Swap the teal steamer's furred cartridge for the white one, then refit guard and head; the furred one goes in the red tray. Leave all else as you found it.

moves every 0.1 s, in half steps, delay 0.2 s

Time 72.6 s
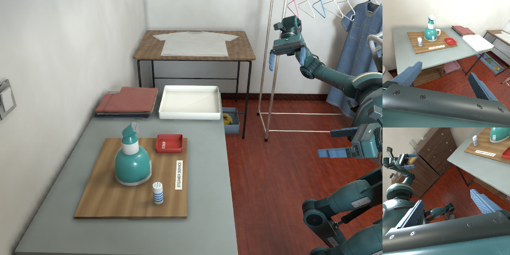C531 R595612556480556420417534545110e646640625 L596624440426543552558501582110e649663372

hold
R500496500 L500496500
R500486500e500486500 L500486500e500486500
R500474500e500472500 L500474500e500474500
R500460500e500462500 L500460500e500462500
R500452500e498454498 L500452500e500450498
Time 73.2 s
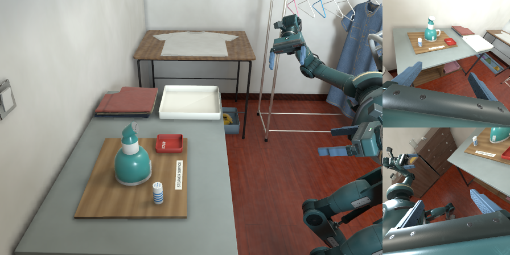C531 R595610556480556420417534545110e646639625 L595622440426543552558501582110e649662372

R500448500e496452498 L500448500e500446496
R500456500e498458498 L500456500e500456498
R500460500e500462500 L500460500e500460500
R500460500e500460500 L500460500e500460500
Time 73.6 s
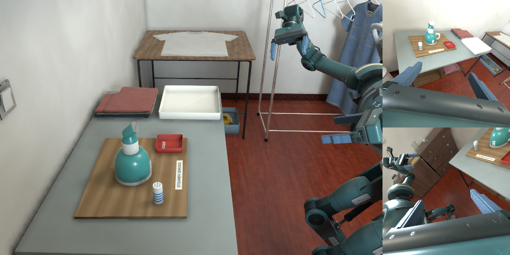C531 R595600557479556420417534545110e646630625 L596612440426543552558501582110e649652372

R500462500e500462500 L500462500e500462500
R500464500e500464500 L500464500e500466502
R500460500e500460500 L500460500e500460500
R500460500e502460502 L500460500e500460500
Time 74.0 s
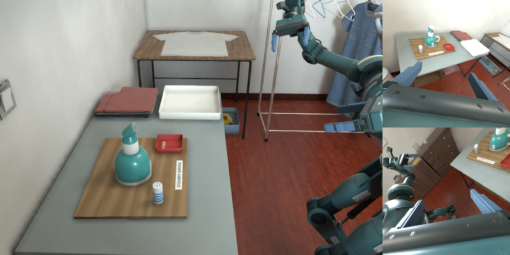C531 R595592557480556420417534545110e645621625 L596604440426543552558501582110e649643371

R500460500e500460500 L500460500e500460500
R500460500e500460500 L500460500e500460500
R500460500e500460500 L500460500e500462500
R500460500e502460502 L500460500e500460500
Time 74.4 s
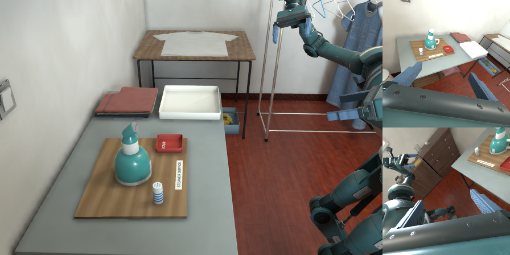C531 R595583556480556420417534545110e645613625 L596595440426543552558501582110e649635372

R500464500e502462502 L500464500e500466502
R500474500e506468503 L500474500e501478506
R500488500e506482503 L500488500
hold
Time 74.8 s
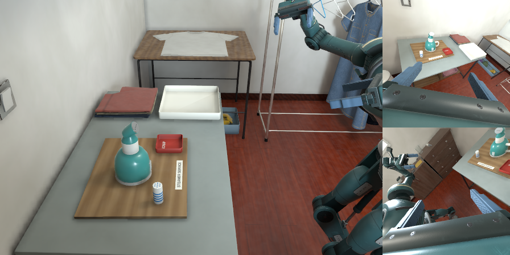C531 R595575556480556420417534545110e646604625 L596587440426543552558501582110e649626372

hold
hold
hold
L500498500
B504500501
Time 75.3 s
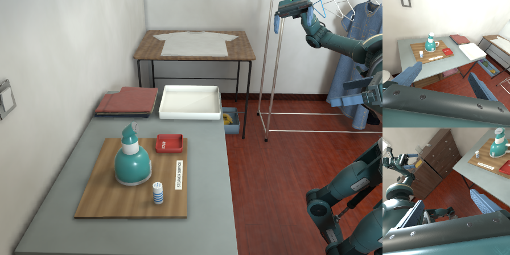C531 R595575556480556420417534545110e646602626 L596587440426543552558501582110e649625372

B512501502
B522502504
B533503506
B542504508
B550505510
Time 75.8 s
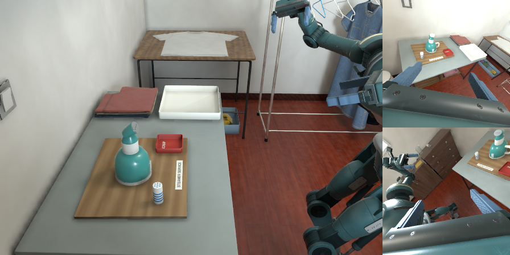C531 R590574556480556420417534544110e641602626 L592586440426543551557501582110e645625372

B557505511
B563506512
B566506513
B569507514
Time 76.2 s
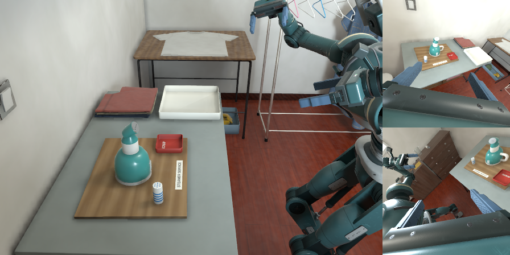C531 R568575555482556419416534542110e617602625 L573586438424543549555501584110e629625372

B570507514
B569507513
B566506513
B563506512
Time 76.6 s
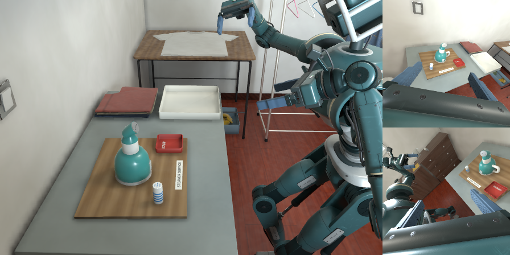C531 R537575551485556418414534539110e583602624 L546586435423543546551501586110e605625372

B558505512
B551505510
B543504509
B535503507
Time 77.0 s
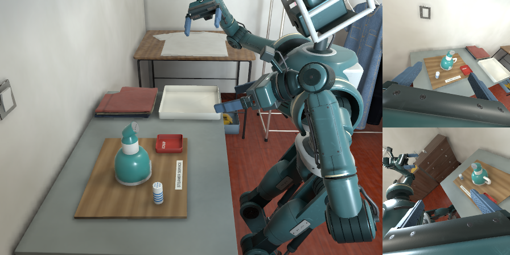C531 R508575547489556418413534536110e552602621 L521587431421543543548501588110e582625370

B525502505
B515501502
hold
hold
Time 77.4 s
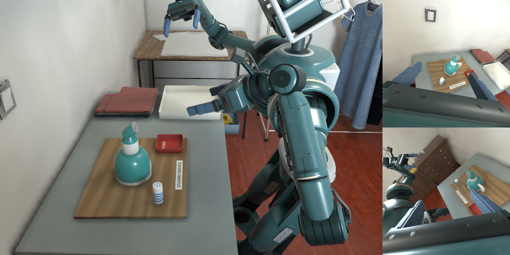C531 R491575544490556418412534534110e534602619 L507587429420543542546501589110e570625369

hold
hold
hold
R494512499502498502500 L495502507500506504500
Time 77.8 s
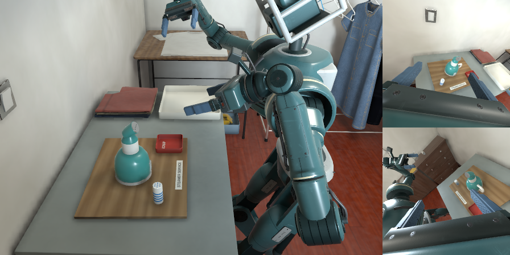C531 R491575544490556418412534534110e532602619 L506586429420543542546501589110e568625369

R488526495502496504493 L491504515499516508500
R473550488505492506500 L480510526497530514500
R461570485509490507489 L471514539498542520500
R452586484511488507500 L468518545498552526500
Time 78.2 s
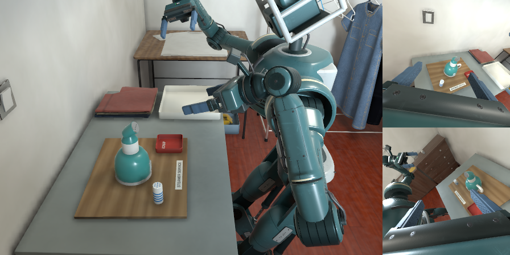C531 R489577544491557418411533533108e532603619 L505587430421541545551502586110e568627369

R450594482511488509494 L466518547496556528497
R448598480511488511500 L462520552491554531500
R448596482511486511493 L459526554483552534496
R448596482511486509500 L457530554479550534500e452490506
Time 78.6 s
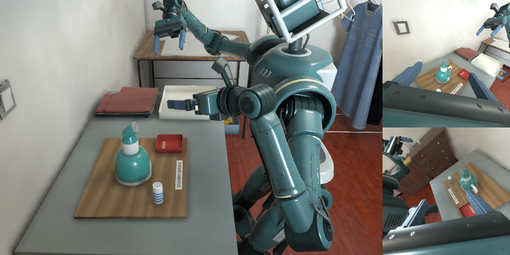C531 R480594540494562422407526527091e529610616 L499590439436530570576515563110e565637374

R446596483513488509494 L456532552475548534500e437486510
R446596481513488511500 L452534552469546533500e419482517
R448596482511486511494 L450536551465544531497e406482530
R448596482511486511500 L448538553460540530500e399482543
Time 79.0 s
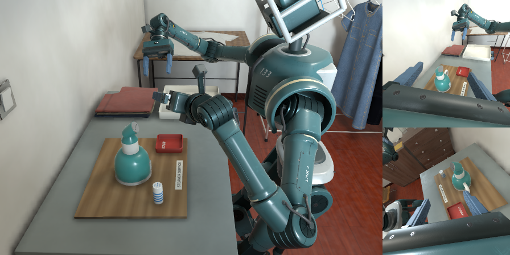C531 R469615537497568427403517519078e524616611 L489597451458529586586542528106e556635375

R448598482511488511493 L446542553456538528500e396482553
R448596480511488511500 L446542551452536526500
R448596482511488511496 L444542549450536523500
R454596478511488509500 L444542547449534519500
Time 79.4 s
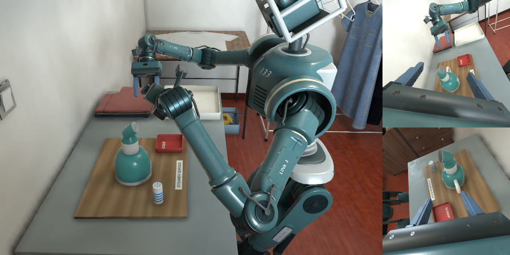C531 R457635533499574432401508510065e519622603 L479605463477547585577562487103e535632384

R463596473509490507500 L444544547447532515497
R477590466 L446544545447532511500
R491582463502500502500 L446540545447532509500e435434580
R497560470 L446540543446534505500e443418581
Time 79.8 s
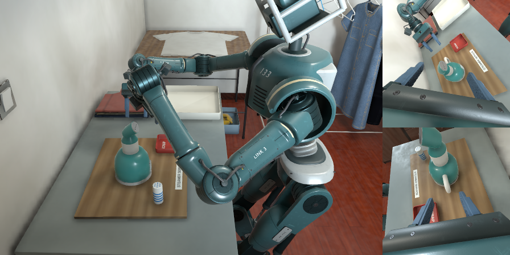C531 R448656528500578438400501501061e514627593 L467614473490574567560558445100e516623398

R500536480 L447540541446534503497e452412589
R499516492 L451544536450538504500e464420588
Re502500500 L456546530456542506500e476442586
L464548523464544507500
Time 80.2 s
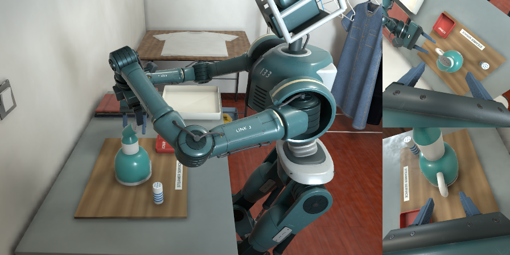C531 R447669522500579439400501501061e514632588 L456622482500594534540531414097e503607416

L472546519471544509500
L481536514479534508500
L489522507488522505500
L494510503494510503500
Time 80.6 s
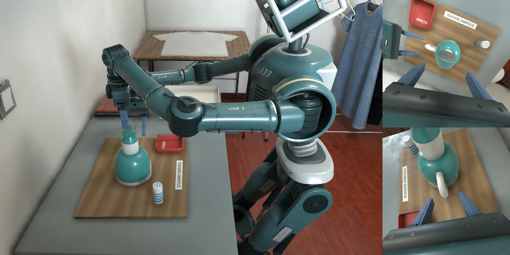C531 R446670521500579439400500501061e514632588 L448632488502600506509506401097e499599433

hold
hold
hold
R501508494500500502496 L502512502502498500495
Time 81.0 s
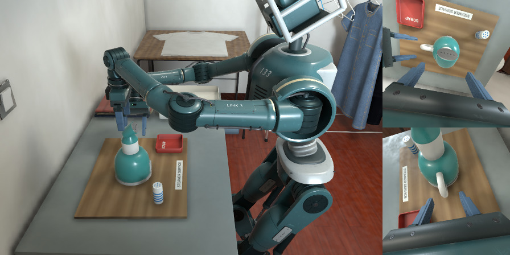C531 R447670521500579439400500501061e514632588 L446635488500600499499499400097e499598437

R505518488500498502488 L504528502502494500485
R508532475 L508552501500490500500
R505540469500498500493 L510570503500488500490
R505544465 L508574501
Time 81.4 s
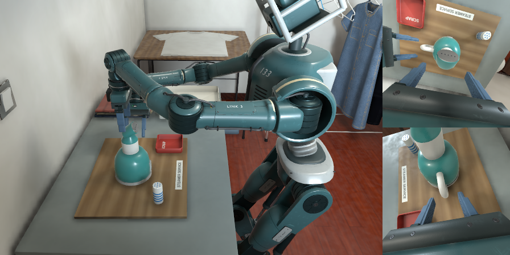C531 R447671520499579439400500501050e514633588 L447637489500600500501500400088e499600436

R503542468500500500497 L502566502502496500500
R502534474 L500550502
R500524482 L500534500
R499512490 L502516500
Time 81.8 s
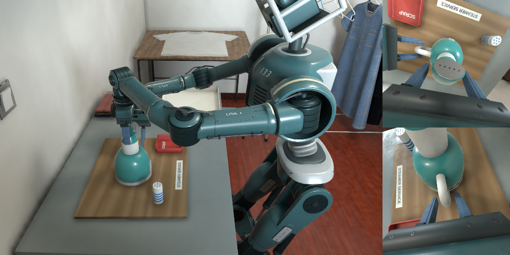C531 R448680513500579439400500500040e514636583 L448652489500600501506501400078e499608434

L502506500500500500497
L500500500
R500500500500500500460
L500500500500500498460
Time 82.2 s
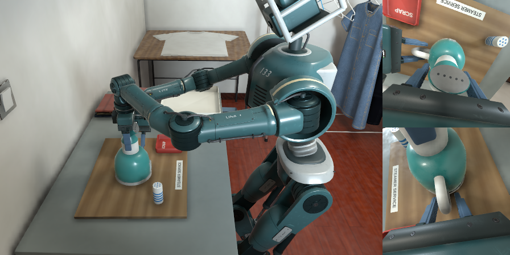C531 R448683511500579439400500500040e514638581 L448656489500600501507501400078e499610433

L500500500500500500460
L500500500500500500460
L500500498498500500460
L500500498500500500490
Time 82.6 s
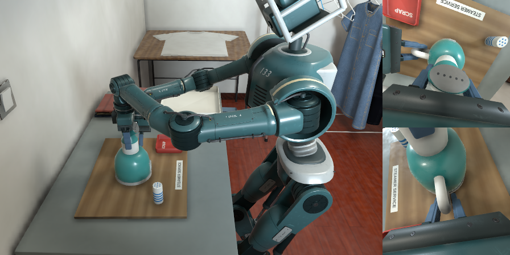C531 R448683511500579439400500500020e514638581 L448656490500600501507501400058e499610434

L500500498500500500490
R500500500 L500500498498500500490
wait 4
L500500496500460498500
L500500496500418498500
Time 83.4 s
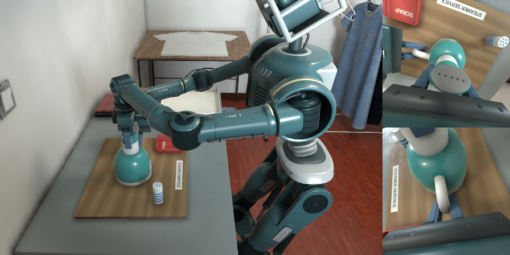C531 R448683511500579439400500500018e514638581 L448656490500600501507501400057e499610434

L500500498498398498500
L500500498498396498500
L500500498498396498500
L498500498498396498500
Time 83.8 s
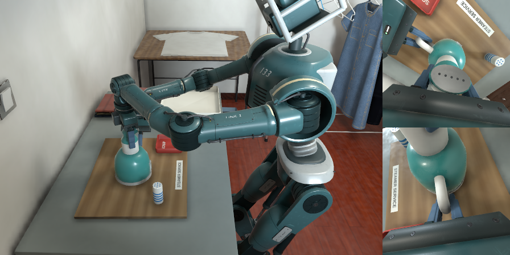C531 R448683511500579439400500500018e514638581 L448656489499600501550501413057e499611433

L498500498500398496500
L498500498500398496500e501512508
L498500498500398496500
L498500498500398496500
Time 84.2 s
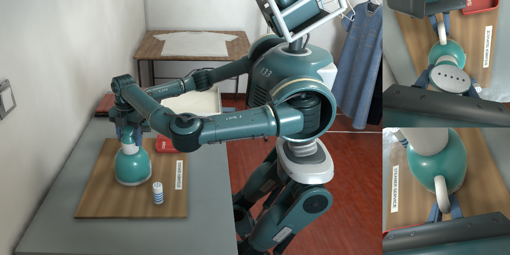C531 R448683511500579439400500500018e514638581 L448656489499600501596502471057e500612433

L498500498500398496500
L498500500500398496500
L498502500500398496500
L498502500502398496500
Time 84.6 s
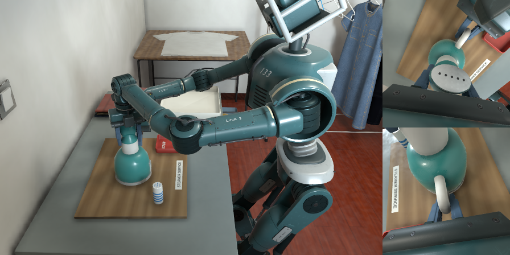C531 R448683511500579439400501500018e514638581 L448656489498600500590502543057e500614434

L498502498502398498500
L496500498502396498500
L496500498504396498500e501514506
L496500498504404498500
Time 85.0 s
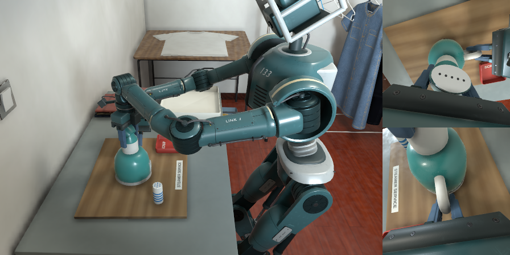C531 R448683511500579439400500500018e514638581 L449656489499600498538502592057e500615435

L496500498504438500500
hold
hold
hold
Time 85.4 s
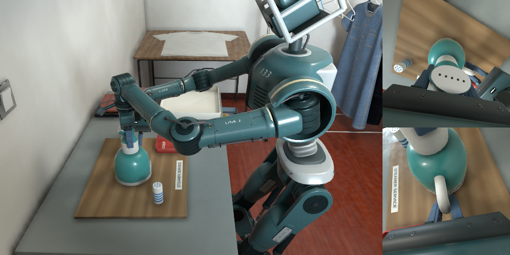C531 R448683511500579439400500500018e514638581 L449656489500600498476502597057e500617437

hold
L496500496502500502533
hold
L496502498504504500500
hold
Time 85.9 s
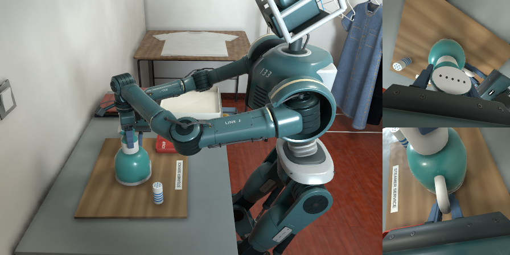C531 R448683511500579439400500500018e514638581 L448656489500600498474502597065e500617437

L500500502500512500500
L502498502500548502500
L502498502500586502500
L500500500500604502500
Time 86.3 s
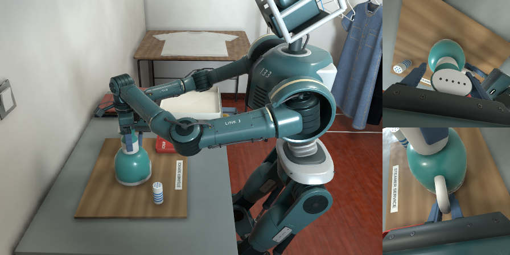C531 R448683511500579439400500500018e514638581 L448656489500600499482501598090e500617436

L500500502500608500500
L500500502500610500500
L500500502500610500500
L500500500502610502500
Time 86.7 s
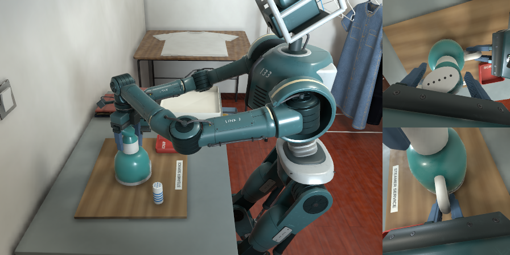C531 R448683511500579439400500500018e514638581 L448656489500600499554501584090e500615435

L500500500502610502500
L502500500500608502500
L502500502500608500500
L500500502500610500500e500498502
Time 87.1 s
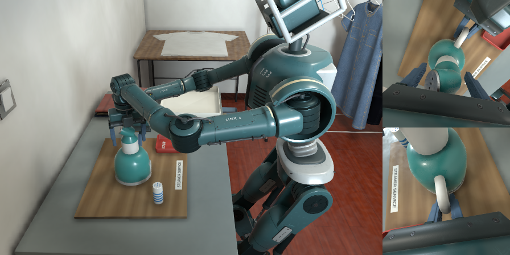C531 R448683511500579439400500500018e514638581 L448656489499600500598501520090e499613434

L500500502500610502500
L502500500502610502500
L500500500502610502460
L500500500500610500460
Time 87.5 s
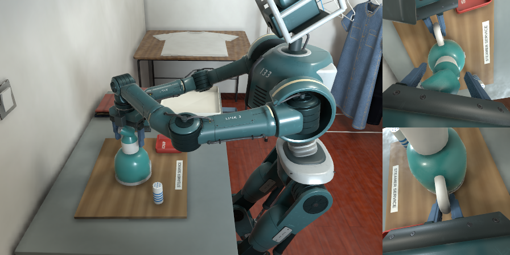C531 R448683511500579439400500500018e514638581 L448656490499600500583501444090e499612434

L500500500498602502460
L500500500500564500460
L500500500500524500460
L500500500500504500460
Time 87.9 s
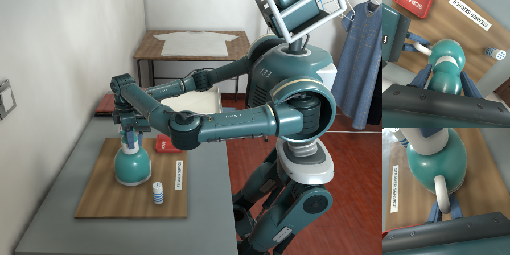C531 R448683511500579439400500500018e514638581 L448656490500600500523500403062e499610434

L500500500500494500490
L500500500500456500490
L500500500500416500490
L500500500500396498500
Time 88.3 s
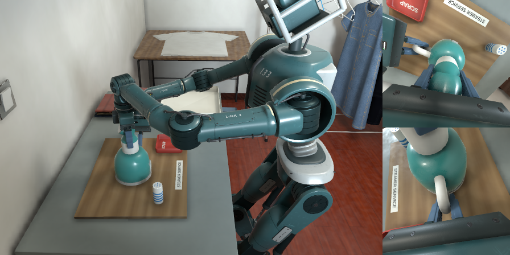C531 R448683511500579439400500500018e514638581 L448656490500600500523500403057e499610434

L500498500500392498500
L500498500500392498500e500510504
L500498500500392498500
L500498500500390496500
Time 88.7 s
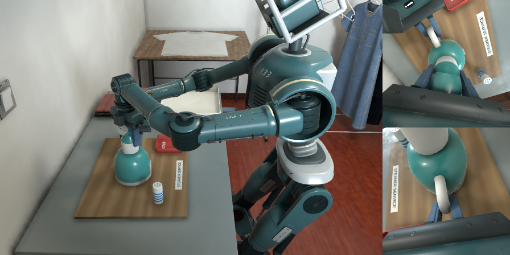C531 R448683511500579439400500500018e514638581 L448656490499600501583501444057e499611433

L500498500500390496500
L500498500500392496500
L500498500502392496500
L500498498502392496500e499512510
